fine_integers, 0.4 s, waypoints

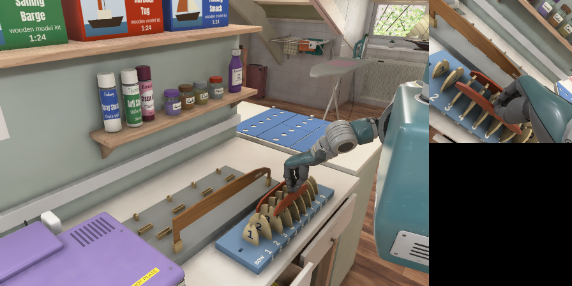R 304 -357 139, 1 4 -100, 99 -16 1, 0, tips 15 43 124, 21 52 125, 4 48 123, -12 47 121, -28 49 109. Base. Camera 146 503 686, 41 -81 -42, -89 -45 0
30421,-35746,13916,-23715,-20274,-566,0,1478,4266,12380,2103,5163,12546,418,4820,12324,-1235,4731,12123,-2792,4899,10906,0,0,0

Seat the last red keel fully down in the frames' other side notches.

30193,-35891,12524,-23674,-20384,-516,0,1583,4920,12165,2042,4628,12338,410,4829,12422,-1231,4697,12116,-2772,4870,10901,-20,120,-10
